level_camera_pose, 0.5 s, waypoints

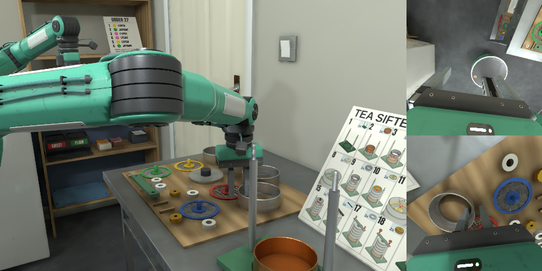R 83 367 808, 1 100 0, -99 1 -14, 26. L -475 144 1246, 0 100 0, 51 0 -86, 110. Base. Camera 419, -1 26 97, 100 2 0
R521592452501600500401501486026 L381536561500600500551500414110 B500500500

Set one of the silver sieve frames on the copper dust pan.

R521594452501600501401501487026 B501500500
